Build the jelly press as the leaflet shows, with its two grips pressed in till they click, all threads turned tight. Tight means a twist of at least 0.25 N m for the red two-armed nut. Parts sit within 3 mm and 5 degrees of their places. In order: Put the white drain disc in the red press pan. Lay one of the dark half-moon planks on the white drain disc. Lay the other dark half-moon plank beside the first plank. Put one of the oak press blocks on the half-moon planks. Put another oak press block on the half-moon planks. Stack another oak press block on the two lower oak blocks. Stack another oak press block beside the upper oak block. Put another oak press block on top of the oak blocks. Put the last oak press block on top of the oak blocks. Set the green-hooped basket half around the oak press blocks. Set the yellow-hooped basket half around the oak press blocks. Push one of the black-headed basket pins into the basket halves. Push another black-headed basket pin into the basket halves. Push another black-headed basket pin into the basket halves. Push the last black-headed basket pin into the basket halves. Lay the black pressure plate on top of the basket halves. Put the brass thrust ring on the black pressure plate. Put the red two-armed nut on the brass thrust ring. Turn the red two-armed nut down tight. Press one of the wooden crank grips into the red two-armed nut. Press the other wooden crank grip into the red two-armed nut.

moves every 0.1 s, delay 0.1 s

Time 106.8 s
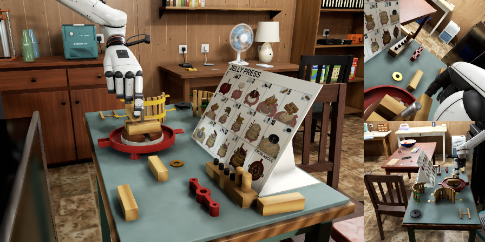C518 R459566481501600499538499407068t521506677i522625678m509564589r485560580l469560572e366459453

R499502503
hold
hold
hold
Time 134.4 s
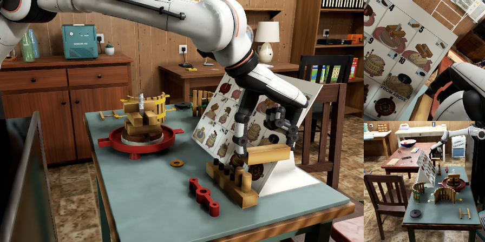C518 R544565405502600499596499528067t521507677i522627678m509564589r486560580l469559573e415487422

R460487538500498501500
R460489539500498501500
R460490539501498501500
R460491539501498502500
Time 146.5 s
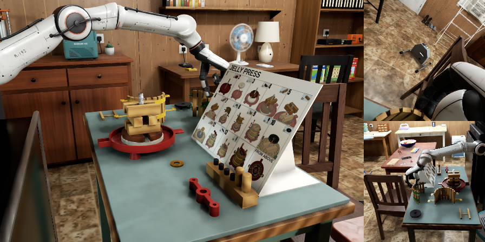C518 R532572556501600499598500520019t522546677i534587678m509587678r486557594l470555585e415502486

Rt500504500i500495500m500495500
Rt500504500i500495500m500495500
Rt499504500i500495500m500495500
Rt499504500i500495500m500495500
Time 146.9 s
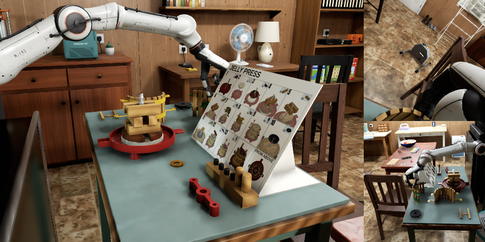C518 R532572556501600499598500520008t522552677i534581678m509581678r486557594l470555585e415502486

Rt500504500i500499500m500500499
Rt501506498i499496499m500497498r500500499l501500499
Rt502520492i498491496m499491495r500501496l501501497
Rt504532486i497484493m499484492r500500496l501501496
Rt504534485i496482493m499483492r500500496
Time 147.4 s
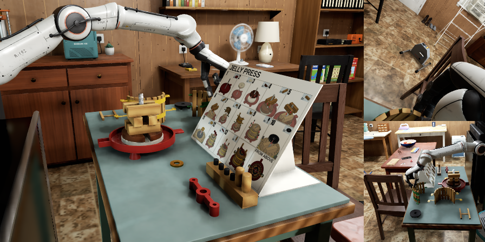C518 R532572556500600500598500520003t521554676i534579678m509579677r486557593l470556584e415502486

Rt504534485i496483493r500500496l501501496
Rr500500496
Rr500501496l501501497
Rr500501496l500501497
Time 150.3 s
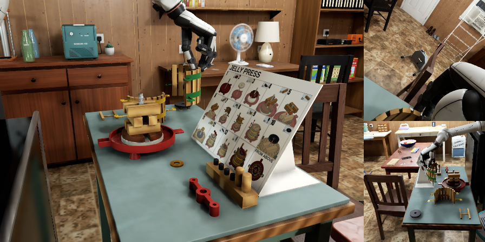C518 R512540518503600501594497533001t522555676i533578678m510577677r486560580l469559572e386466458

R466518466499498501500
R468519469499498501500
R469519471
R473516475499499502500
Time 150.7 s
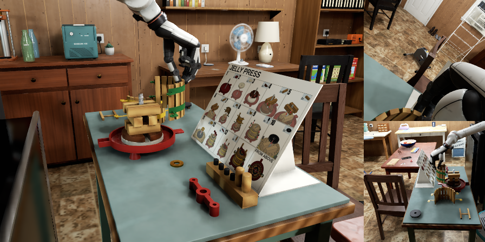C518 R497548503504600501593496536001t522555676i533578678m510577677r486560580l469559572e372460450

R478512480500498502500
R485508485
R490504490
R495501495499500501500
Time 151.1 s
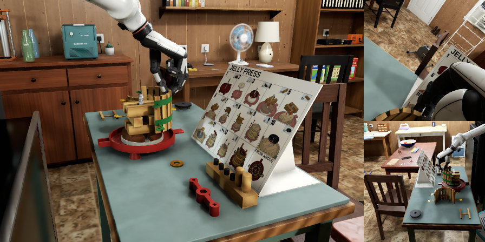C518 R488554494503600501592497538001t522555676i533578678m510577677r486560580l469559572e363458446

hold
hold
R499499500
hold
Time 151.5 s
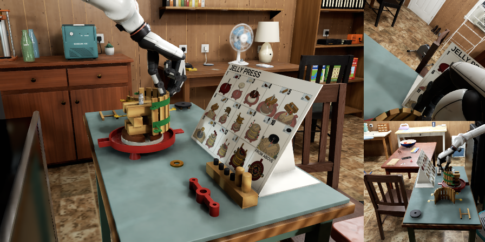C518 R486555493503600500592497538001t522555676i533578678m510577677r486560580l469559572e363458445

R499501499
R499502499
R498504499
R498504500
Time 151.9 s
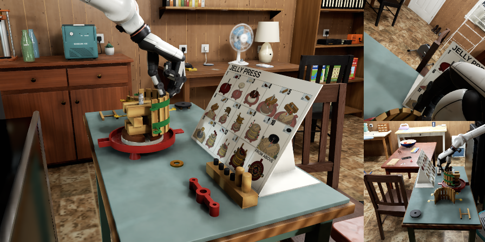C518 R486556493502600500592498538001t522555676i533578678m510577677r486560580l469559572e363458446

R498504500
R498503499
R498503499
R499503499
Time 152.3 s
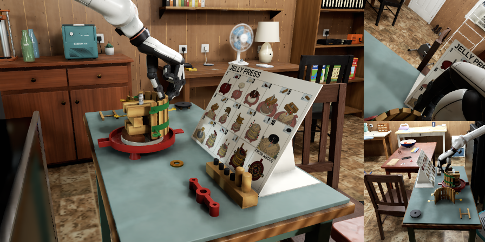C518 R485558493502600500592498538001t522555676i533578678m510577677r486560580l469559572e363458446

R499504499
R498504499499500500500
R497504499
R497503499
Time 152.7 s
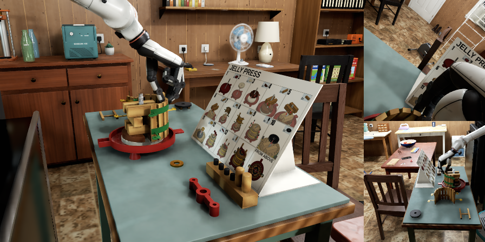C518 R485561493503600500592498538001t522555676i533578678m510577677r486560580l469559572e364458446

R498503499
R498503499
R498504499
R497503499
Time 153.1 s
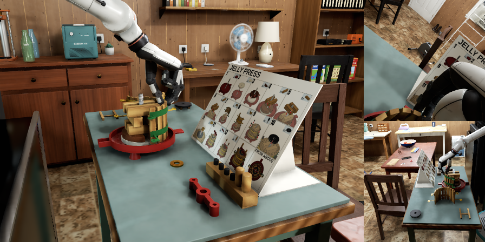C518 R484563492503600500592498538001t522555676i533578678m510577677r486560580l469559572e364458446

R498501499
hold
hold
R499501499t502519493i498491496m499491496
Rt500502500i500499500m500499500
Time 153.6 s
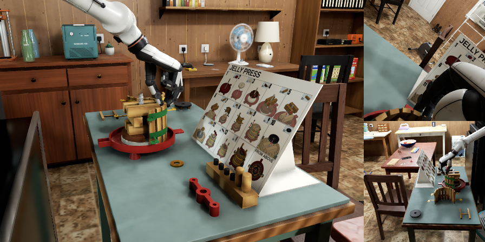C518 R484564492502600500592498538001t522555676i533578678m510577677r486560580l469559572e364458446

R500500499t500499500i500501500m500501500
Rt500499500i500502500m500502500
R500499500t500499499m500502499
R501499500t500498500i500503500m500503500
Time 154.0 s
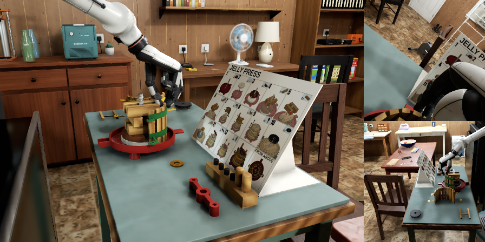C518 R484564492502600499592498538006t522552677i533579678m510579678r486560580l469559572e364458446

R501497500t500498499
R501495500
R500489500
R500483500
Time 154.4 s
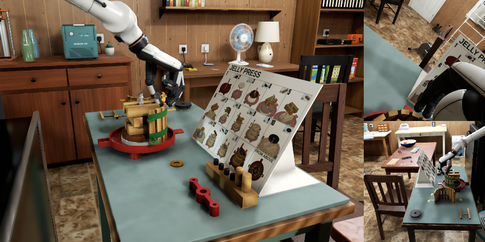C518 R485563492502600499592498538011t522550676i533582678m510582678r486560580l469559572e364458446

R500481500m500501500r500499501l500499501
R499484499t500500501i500501500r500500505l501497504
R499491499m499501500r500498505l501497508
Rr500498510l500499506
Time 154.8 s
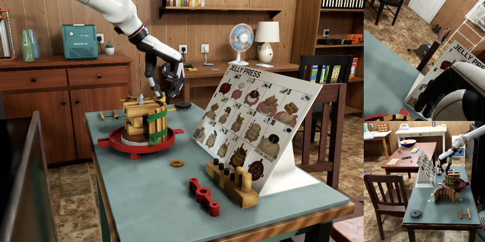C518 R485556492502600500592498538011t522550676i533583678m510583678r486559581l469558574e362458445

Rl500499503
Rr500499506l501500502
Rr500500503l501500502
Rr500500503l501500502
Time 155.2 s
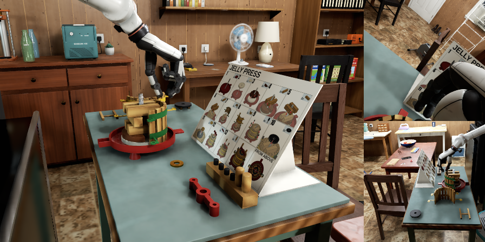C518 R485556492502600499592498538012t522550676i533583678m509583678r486557591l469556580e362458445

Rl500500503
R499500500
hold
Rl501499501
hold
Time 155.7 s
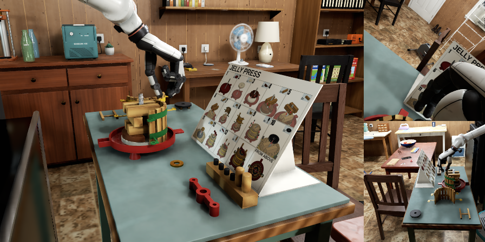C518 R485556493502600499592498538012t522550676i533583678m509583678r486557594l470556584e362458445

hold
R498499504500504500500t500494500i500506500m500506500
R497498508500508500500
R495497513500512500500
R494496515500515500500
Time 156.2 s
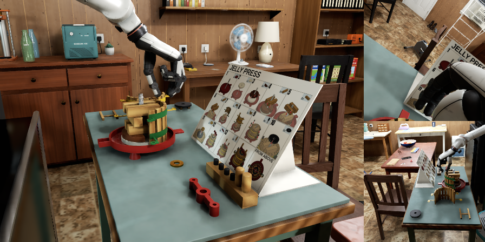C518 R484556495502600500595498530022t522545676i533588678m509588678r486557594l470555584e361458446

R493496518500517500500
R493497519500518500500
R493498520500518500500
R494499520500519500500
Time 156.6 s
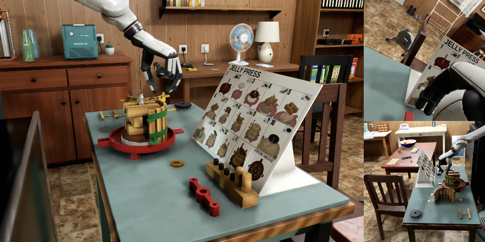C518 R481554503502600500600498505024t522544676i533589678m509589678r486557594l470555584e361458447

R493499520500519500500
R492501521500519501500
R492502520500518501500
R493503520500518501500
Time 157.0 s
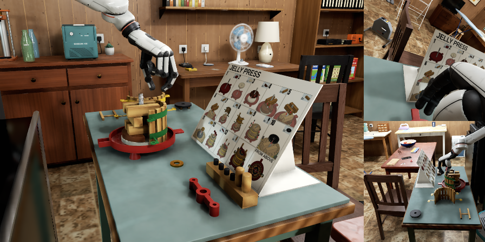C518 R478554512502600500597498476024t522544676i533589678m509589678r486557594l470555584e365459453

R493503520500519501500
R493504521500519501500
R492505520500518501500
R492506520500518501500
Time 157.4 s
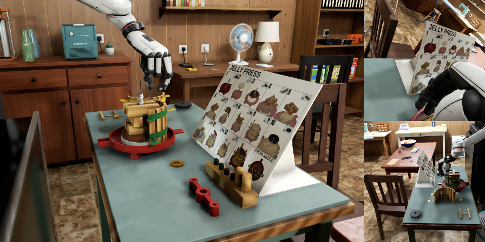C518 R475556521501600500586499450024t522544676i533589678m509589678r486557594l470555584e372462462

R493507520500518501500
R493508520500519501500
R492509520500519501500
R492509520500518501500
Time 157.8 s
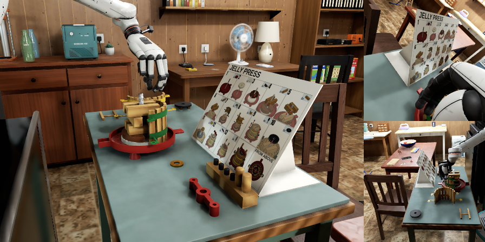C518 R472559530501600500568499427024t522544676i533589678m509589678r486557594l470555584e379467473

R493509518501517501500
R494509516501515501500
R495507512500512501500
R497505508500508500500
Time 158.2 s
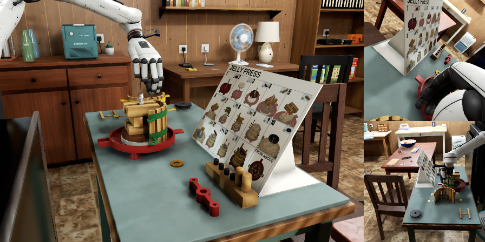C518 R469563538501600500548500412024t522544676i533589678m509589678r486557594l470555584e385475484

R498502503501504500500
R499500500
hold
hold
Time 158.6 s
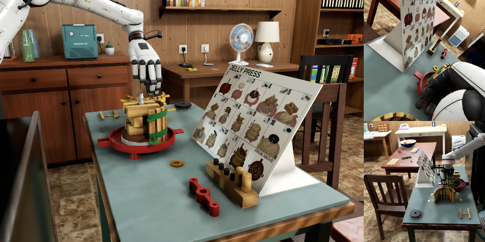C518 R468564540501600500543500410024t522544676i533589678m509589678r486557594l470555584e387478488

hold
hold
R500498498
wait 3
R500508499
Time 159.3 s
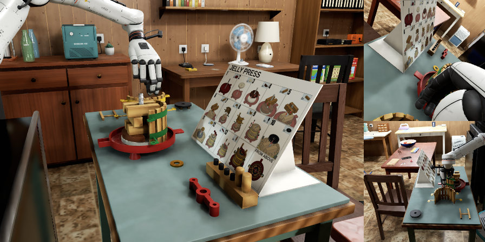C518 R469564540501600500543500410024t522544676i533589678m509589678r486557594l470555584e387478487

R500516499
R500518499
R500513498500500500500
R499507498
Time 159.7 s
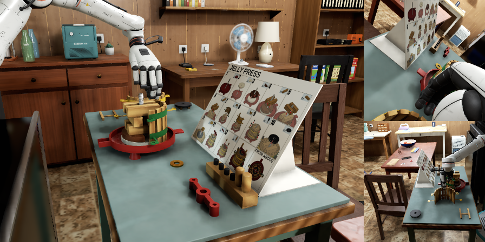C518 R469570540501600500543500410024t522544676i533589678m509589678r486557594l470555584e387479488

hold
hold
hold
Rt500502500i500497500m500498500
Rt500505500i500495500m500495500
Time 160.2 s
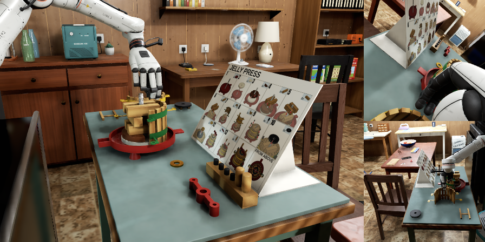C518 R469572540500600500543500410024t522544676i533589678m509589678r486557594l470555584e388480489

Ri500495500
Rt500504500i500494500m500495500
Rt500504500i500495500m500495500
Ri500494500m500495500
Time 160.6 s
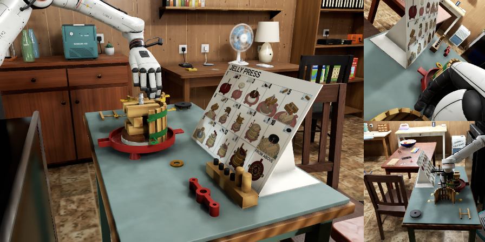C518 R469572540500600500543500410012t522549676i533583678m509583678r486557594l470555584e388480489

Rt499504500i500494500m500495500
Rt499504500i500496500m500495500
Rt500501500i500500499m500495500
Rt501507498i499495498m500497498r500500499
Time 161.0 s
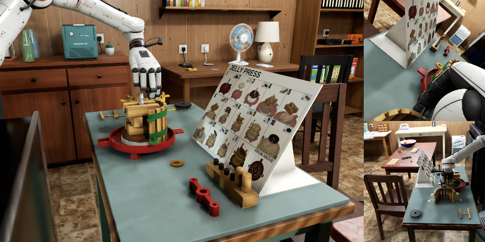C518 R469572540500600500543500410005t521552677i534578679m509577679r486557594l470555584e388480489

Rt502521493i498489496m499492495r500500496l500501497
Rt504533486i496483494m499487492l501500496
Rt504536484i496482493m499485492r500500496l501501496
Rt504536484i496481492m499484491r500500496l501501496
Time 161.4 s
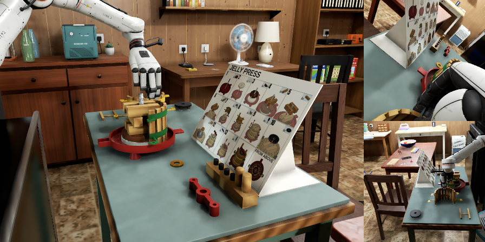C518 R469572540500600500543500410001t522554676i533577678m509577677r486557591l470556581e388480489

Rr500500496
Rr500500496l500501497
Rr500501496l500501497
R500498499
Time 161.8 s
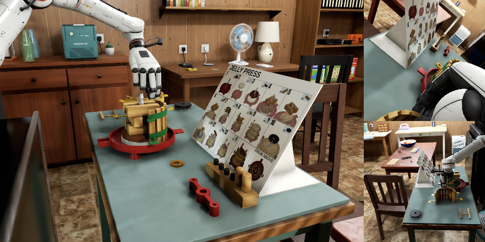C518 R469572540501600500543500410001t522554676i535576678m510577677r486557586l470557577e388480489

R500491499r499501496l500501497
R500482499
R499470499r499501497l500501497
R498461498
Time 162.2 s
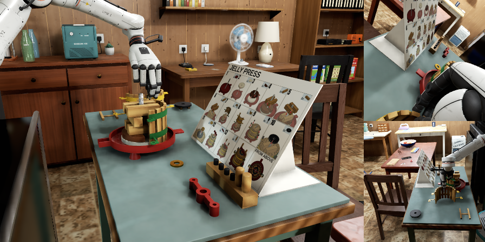C518 R469567540500600500543500410001t522554676i535575678m510577677r486558582l469558574e387479488

R496454494501502501500t505536484r500502498l500501499
R493450489503505501500
R487451481505509501500
R481455473506513502500r499502499
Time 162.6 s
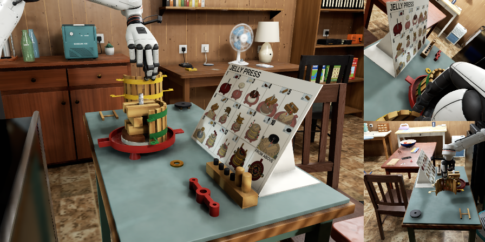C518 R466547537500600503539503408001t522554676i535576678m510577677r486560580l469559572e384475484

R478463468507516503500
R476469466508517503500
R476474465508517502500
R476476465507518502500
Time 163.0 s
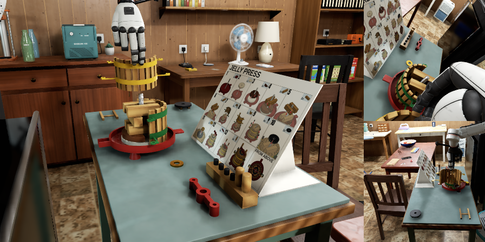C518 R457532524500599515516515402001t522554676i535576678m510577677r485561579l469559572e378466472

R479479467505518502500
R481482468504518501500
R482484469504519501500
R482486469503519501500
